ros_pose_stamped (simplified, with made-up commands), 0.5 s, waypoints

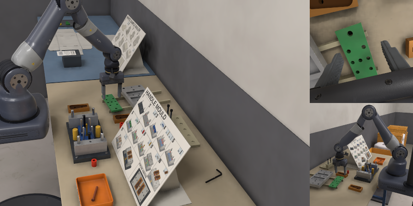R 485 142 91, -1 -5 -100, -100 -9 2, 68. Base. Camera 159 -1294 899, 32 81 -49, 94 -32 7
pose: {position: {x: 0.4847, y: 0.1424, z: 0.0907}, orientation: {x: 0.738, y: -0.674, z: 0.013, w: 0.022}}
gripper: {position: 0.0682}
base: {forward: 0.0000, left: 0.0000, turn_left: 0.000}

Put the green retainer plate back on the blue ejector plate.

pose: {position: {x: 0.4992, y: 0.1633, z: 0.0765}, orientation: {x: 0.746, y: -0.666, z: -0.001, w: -0.001}}
base: {forward: 0.0001, left: 0.0001, turn_left: 0.000}
